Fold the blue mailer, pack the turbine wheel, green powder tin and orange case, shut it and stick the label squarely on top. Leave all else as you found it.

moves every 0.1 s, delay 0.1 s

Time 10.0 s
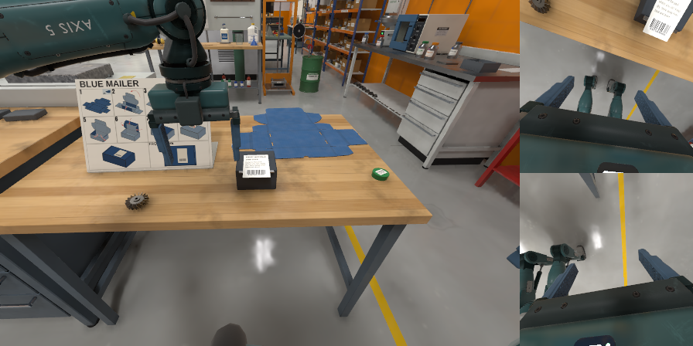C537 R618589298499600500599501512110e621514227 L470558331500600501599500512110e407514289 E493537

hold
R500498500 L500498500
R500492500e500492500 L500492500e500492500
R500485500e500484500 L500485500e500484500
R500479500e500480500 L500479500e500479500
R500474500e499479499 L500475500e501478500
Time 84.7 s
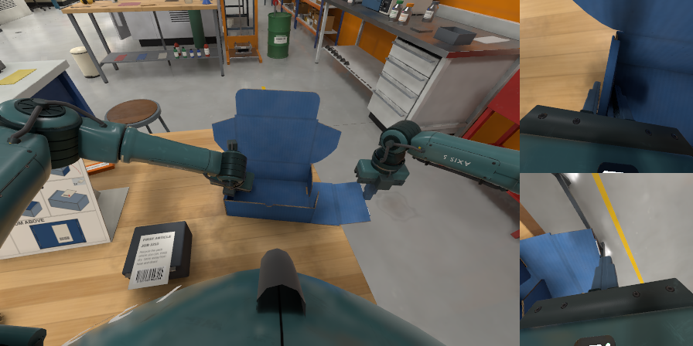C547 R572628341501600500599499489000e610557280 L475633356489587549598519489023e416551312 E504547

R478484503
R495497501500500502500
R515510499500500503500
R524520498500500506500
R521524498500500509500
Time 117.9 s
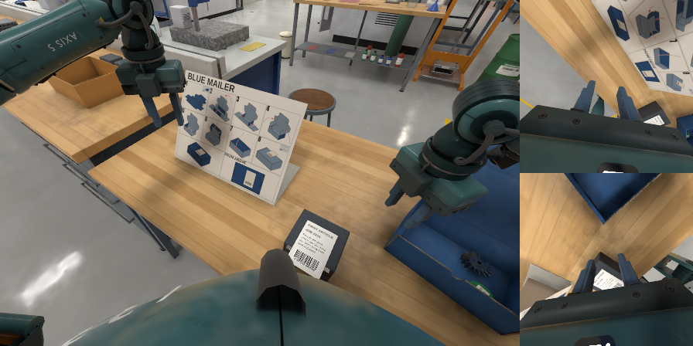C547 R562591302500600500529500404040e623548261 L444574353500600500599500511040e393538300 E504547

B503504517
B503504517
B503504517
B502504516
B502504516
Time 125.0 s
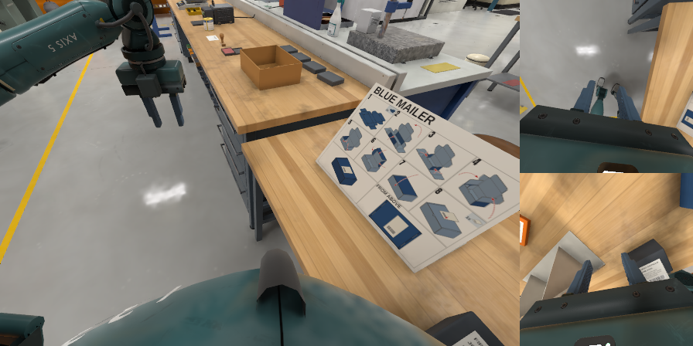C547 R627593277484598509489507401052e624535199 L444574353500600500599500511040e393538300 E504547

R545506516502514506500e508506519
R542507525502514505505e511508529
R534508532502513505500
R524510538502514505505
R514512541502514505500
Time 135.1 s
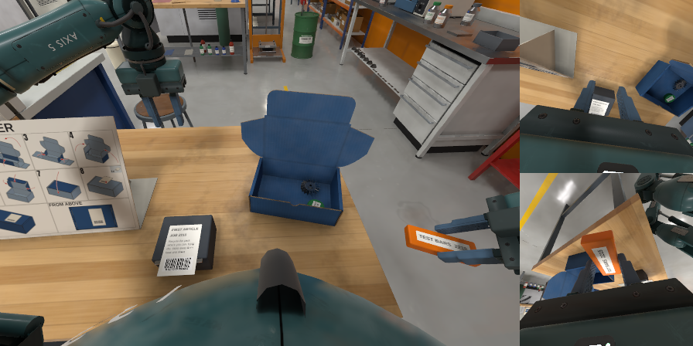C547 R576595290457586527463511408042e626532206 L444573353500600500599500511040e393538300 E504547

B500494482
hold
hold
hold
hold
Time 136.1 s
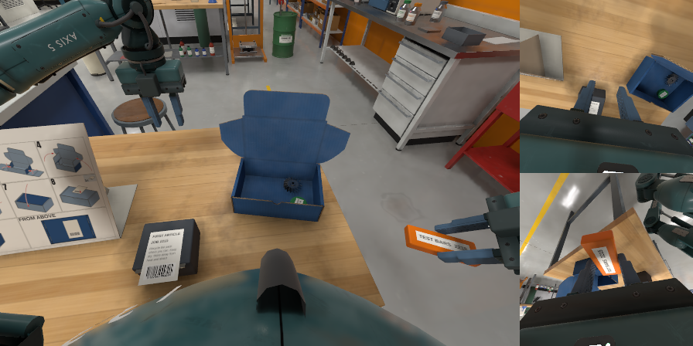C547 R573595292457586527464511407042e627534210 L444573353500600500599500511040e393538300 E504547

R459507532500497500500
R459506532500497500500
R459506531501497500500
R459506531501497500500
R460506530500497500500
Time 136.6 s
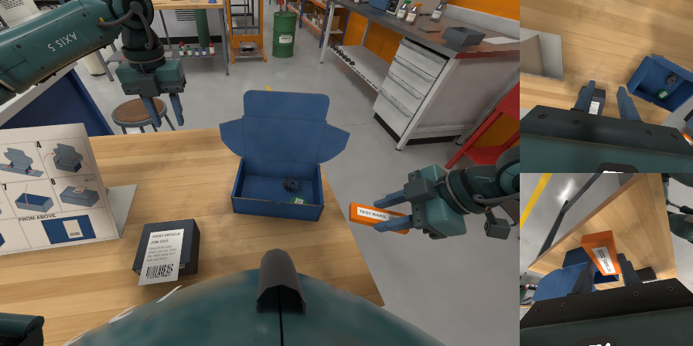C547 R551599309455586524470511405042e629550243 L444573353500600500599500511040e393538300 E504547

R460505531500497501500e482521554
R460506531501498501500e478516551
R461506530501498500500
R460506530501497500500
R460506530501497500500
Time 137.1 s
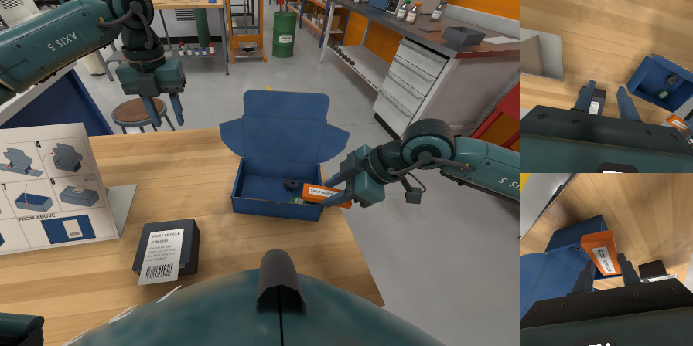C547 R531602324454586522474510404042e619559266 L444573353500600500599500511040e393538300 E504547

R460506530500497500500
R461506530500497500500
R461506530500497500500
R462507530501497500500
R464510528501497500500
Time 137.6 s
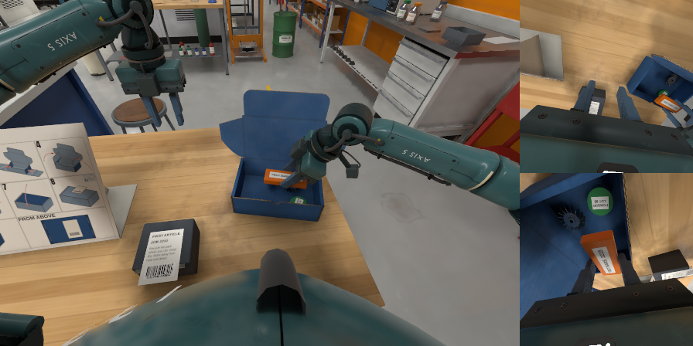C547 R509606340453586519480510403042e599564287 L444573353500600500599500511040e393538300 E504547

R470516524
R483529514501499501500
R494542505
R501545501
R502540499500500500500
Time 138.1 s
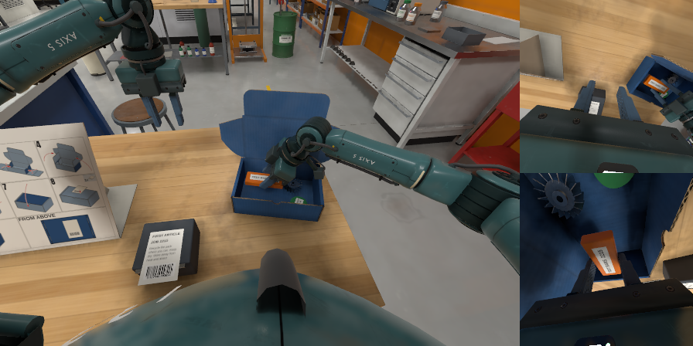C547 R498623349452586518482511402042e584573294 L444573353500600500599500511040e393538300 E504547

R501529499
R500518499500500500511
R501508500
hold
hold
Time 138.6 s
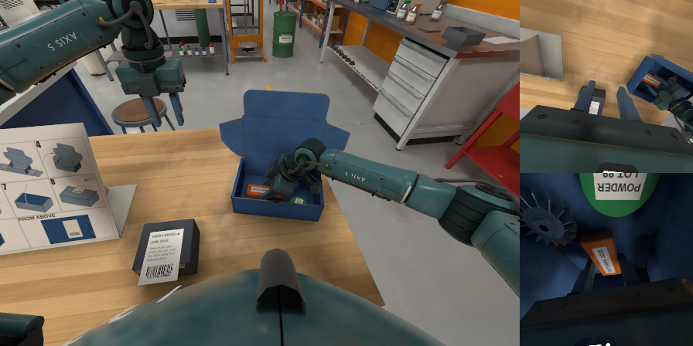C547 R498632349452586518482511402042e582577292 L444573353500600500599500511040e393538300 E504547

hold
R500500500
hold
hold
R500497500
R500479500
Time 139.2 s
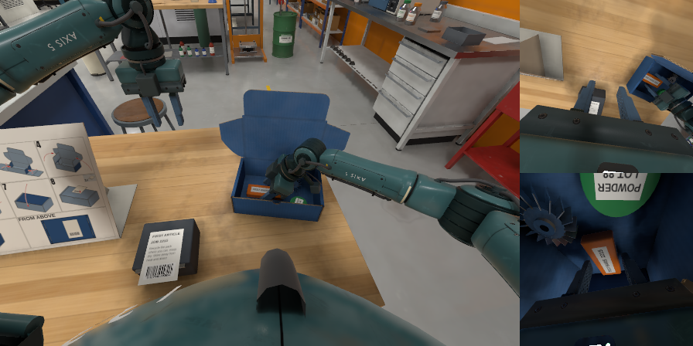C547 R498632349452586518482511402053e583577292 L444573353500600500599500511040e393538300 E504547

R500459501 L502500501500498500500
R501450501 L509501506500488500500
R504452500 L518502512500477500500
R517460501499500498500 L522503515500471500500
R530468501498500497497 L522502516500470501503
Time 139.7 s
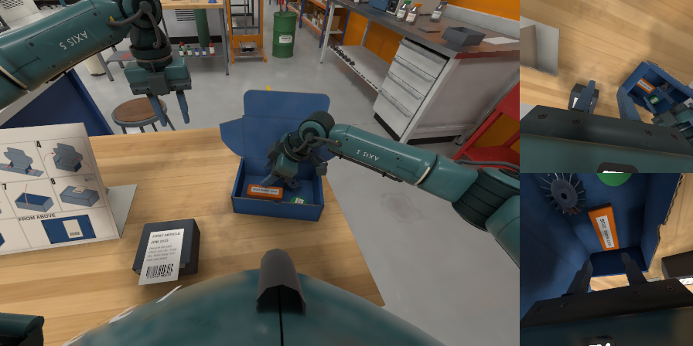C547 R499612349452586518482511402053e586568295 L448574355501600500596500529040e397538303 E504547

R539474500498499497500 L522502515500471501500
R544478500498499496500 L522502515500471500500
R547479500498500496500 L522503515500471500500
R547479500498500496500 L522503516500471500500
R547479500498499496500 L522502515501471500500
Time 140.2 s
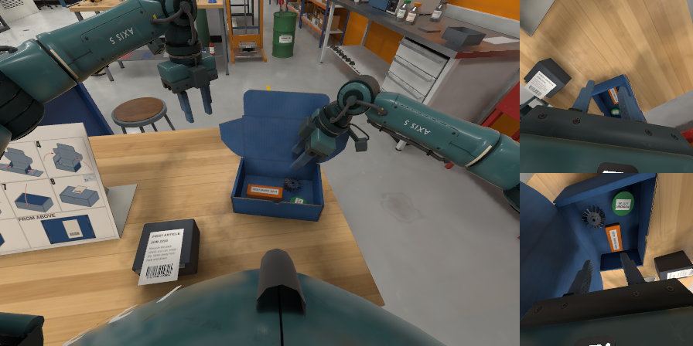C547 R523596349458590515483509402050e600558289 L462575364500600499561501579043e414537311 E504547

R546479501498499495500 L522502515501471500500
R546478501498500495497 L522502515500471499500
R546479500498500496500 L521502514500473499500
R544480501498500496500 L513502509501483500500
R540481502498500496500e509483493
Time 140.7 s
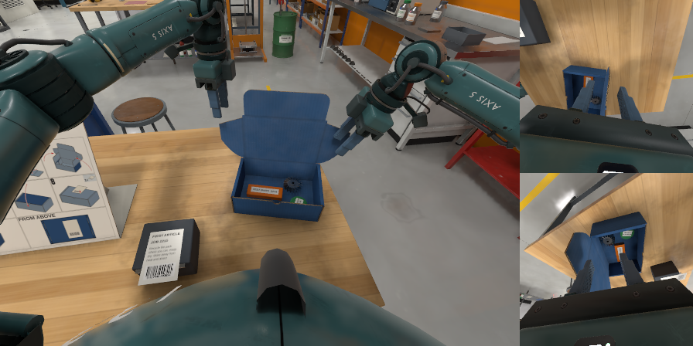C547 R546586349465593512485507401047e608552283 L472576372502600499517501599043e426536314 E504547

R530483504498500495500e503484499
R519485508497499493500e494488507 L499500500500500500500
R504490514496499489497
R489494520495499485500
R474497525494499482500
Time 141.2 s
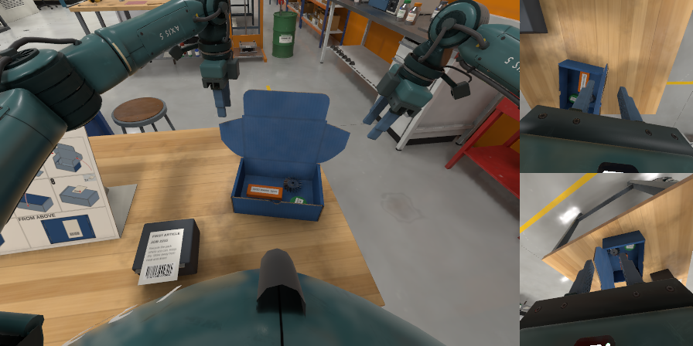C547 R559577353476597507487504401044e606544286 L473577372501600500511500599043e427536314 E504547

R468499525495499483500
R478500515497499489500 L500500500
R492500505
hold
hold
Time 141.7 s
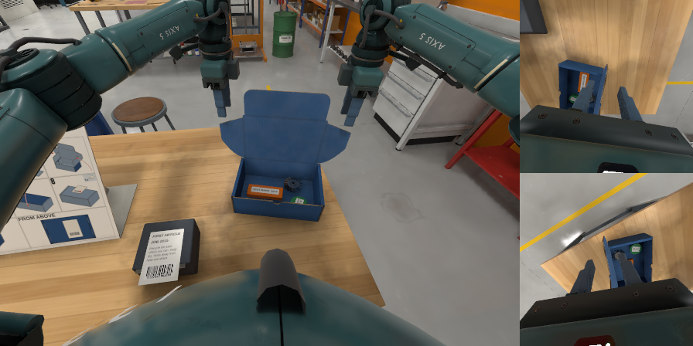C547 R549576362499600499489499401044e586538299 L473577372501600500511500599043e427536314 E504547

hold
hold
hold
R499501501 L499500500
hold
hold
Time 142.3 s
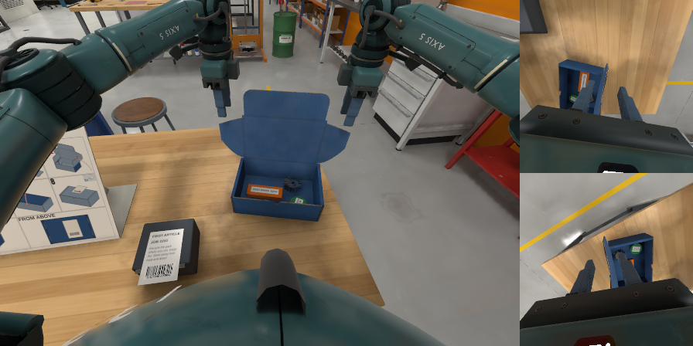C547 R548577362498600500489500401044e586538299 L473577372501600500511500599043e427536314 E504547

hold
R500515500500500500485 L501515500500500500486
R499529500500500500470 L501529500500500500471
R500531500 L500531500
R500523500 L500523500
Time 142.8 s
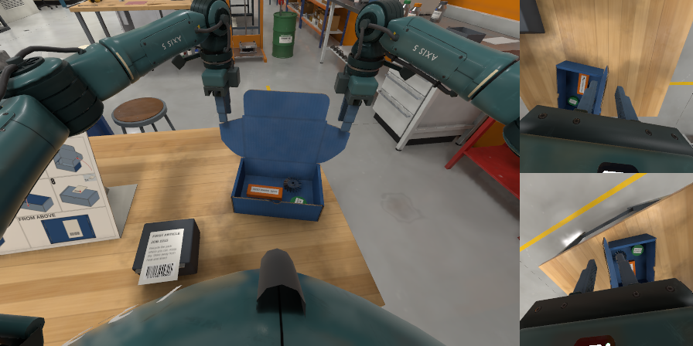C547 R548585362498600500489499401028e587543299 L473585372501600499511500599025e426541314 E504547

R500512499 L500512499
hold
hold
R500500500500500500486 L500500501500500500486
hold
